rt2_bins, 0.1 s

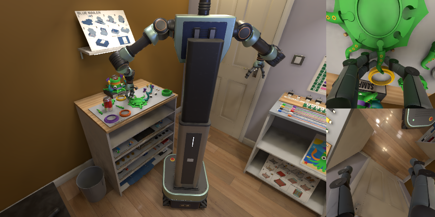R 424 -591 1078, 0 0 -100, 0 100 0, 126, tips 0 -75 146, 12 74 147, -12 74 147. L 270 532 910, 5 12 -99, -91 42 0, 13, tips 0 15 145, 12 -14 147, -12 -15 147. Base. Camera -1016 177 1625, 84 3 -54, 5 -100 1

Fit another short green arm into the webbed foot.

0 128 128 128 128 128 128 0 128 128 128 128 128 128 128 128 128 128 128 127 126 128 128 255 128 128 128 128 128 128 128 128 128 128 128 128
